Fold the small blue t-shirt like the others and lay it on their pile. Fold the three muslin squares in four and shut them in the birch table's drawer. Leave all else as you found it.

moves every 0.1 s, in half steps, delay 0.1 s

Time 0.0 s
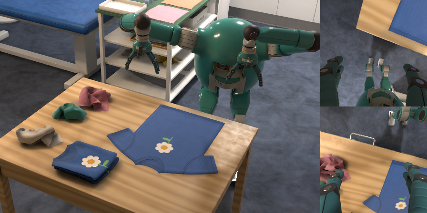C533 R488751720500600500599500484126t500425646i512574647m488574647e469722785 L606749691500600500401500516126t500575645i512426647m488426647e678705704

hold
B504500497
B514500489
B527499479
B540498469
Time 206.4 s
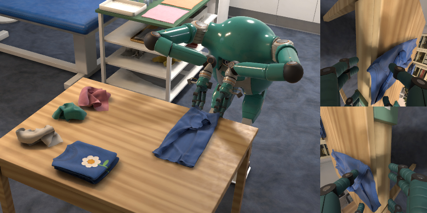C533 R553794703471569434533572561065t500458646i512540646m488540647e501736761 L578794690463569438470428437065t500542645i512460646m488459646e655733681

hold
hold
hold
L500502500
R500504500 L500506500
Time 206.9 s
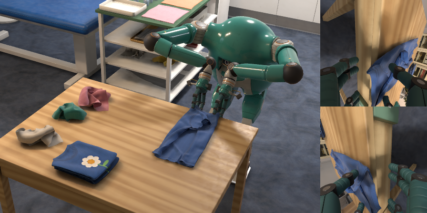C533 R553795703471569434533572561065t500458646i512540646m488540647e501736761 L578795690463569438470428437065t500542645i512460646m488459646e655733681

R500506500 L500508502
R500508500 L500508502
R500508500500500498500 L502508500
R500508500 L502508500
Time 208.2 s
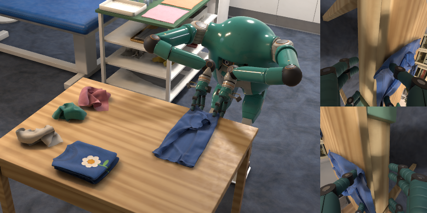C533 R553798703472569434533572561066t500457646i512540646m488540647e501739761 L578799690463569438471428437066t500543645i512460646m488459646e654736681

Rt500501500
Lt500499500
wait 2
R500498498i500499500m500499500 L498496498i500501500m500501500
R502496498t500507499i500495500m500495499 L498494498502500500500t500493500i500505500m500505500
R502496500t500503500i500497500m500497500 L500494500t500497500i500503500m500503500
R502496502t500505500i500496500m500496500 L502494500t500495500i500504500m500504500
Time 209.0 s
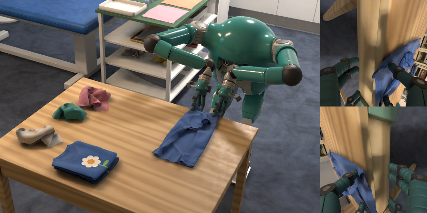C533 R553798702472569434533572561059t500461645i512537646m488537646e501739761 L578798690463570438471428437060t500539645i512463646m488462646e655735681

R500496502t500515498i500488499m500488499 L502494502t500485498i500511499m500512499
R500496502t500505500i500495500m500495500 Lt500495500i500505500m500505500
R500496502t500502500 L500496502t500498500i500501500
R500498502t500508499i500495499m500494499 Lt500492499i500506500m500505500
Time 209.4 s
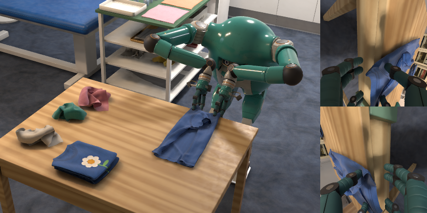C533 R553797703472569434533572561047t500467645i512531646m488531646e501738761 L578797690463570438470428437047t500533645i512469646m488469646e655735681

R500496502t500503500i500498500m500498500 L500496500t500497500i500503500m500503500
R500496502t500506499i500495499m500495499 L500496502t500494499i500505500m500505500
R500496500t500515496i500489498m500489498 L502496502t500484496i500511498m500512498
R500496500t500504501i500497501m500496501 L500496500t500496501i500504501m500504501
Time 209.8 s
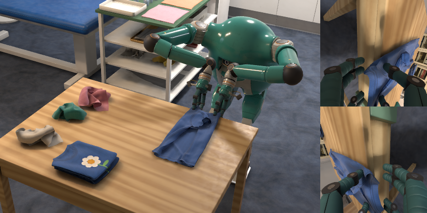C533 R553796703472569434533572561033t500474644i512524645m488524645e501738761 L578796691463569438471428437033t500525644i512475646m488475646e655734681

R500496500t500499501i500501501m500501501 L500496500t500499500i500501500m500501500
R500498502t500506499i500496500m500496500 Lt500490497i500508498m500508498
R500496500t500502500i500498500m500498500 L500498500t500478491i500517494m500517494
R500496500t500505499i500496499m500495499 L500496500t500473488i500521492m500521492
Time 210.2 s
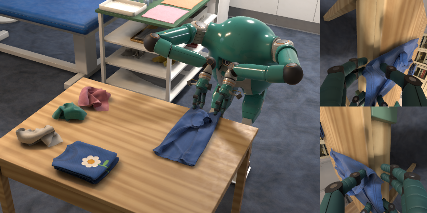C533 R553795703472569434533572561026t500478644i512521646m488520646e501737761 L578795690463569438471428437013t500516642i512485644m488485644e655734681

R500496500t500514496i500490497m500489497 L502498502t500478490i500517494m500517494
R500496498t500503501i500497501m500497501 L502500500t500485494i500512497m500511497
R500496498t500501502i500499502m500499502 L500498498t500487495i500511497
R500496498t500501501i500500501m500500501 L498496496t500486494i500512496m500512496
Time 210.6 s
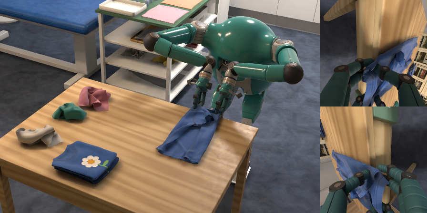C533 R554794703472569434533572561016t500483645i512517646m488516646e501737762 L578794691463570438470428437000t500506640i512492643m488492643e655733681

R498496498t500515494i500489496m500488495 L498496496t500484492i500513494m500514494
R498496496t500526486i500479491m500479490 L498496496i500514494m500515494
R498494496t500525486i500480491m500479490 L498494496t500482490i500516493m500516493
R498496498t500519489m500484493 L500494496
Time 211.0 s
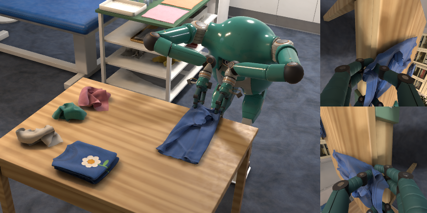C533 R553793703472569434533572561000t500493641i512508643m488508643e500736762 L578793690463570438471428437000t500506641i512493643m488493644e656733681

R500498500 L500496498t500481489m500516492
R500498500t500519489m500484493 Li500516492m500517492
Ri500486494
Rm500484493 Li500517492
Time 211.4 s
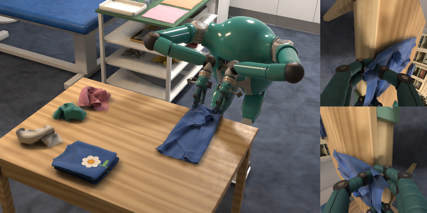C533 R553792703472569434533572561000t500493642i512507644m488507644e500736762 L578792690463570438471428437000t500506641i512493644m488493644e656732681

Ri500485493
Rt500520489i500485493m500483492
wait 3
R500490498502500500500i500484493 L500488498502500498500
R500478496506500497500t500521488m500482492 L500476496506500496500
R497464492510500495500 L497462492508500495500
R497454490512500495500i500484492m500482491e497460514 L497456488511500493500e517462507
